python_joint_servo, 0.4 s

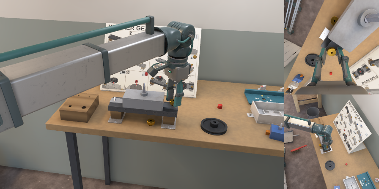R joints 37 93 185 178 0 -93 15, 706 -494 90, 0 0 -100, 79 62 0, 33. Torso joints 582. Camera -53 -495 507, 87 13 -47, 16 -99 2
arm.servo_j([0.646, 1.627, 0.185, 0.178, 0.000, -1.629, 0.258])
arm.gripper.move(0.033)
torso.move(0.582)

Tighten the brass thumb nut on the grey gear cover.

arm.servo_j([0.646, 1.627, 0.185, 0.178, -0.001, -1.628, -0.816])
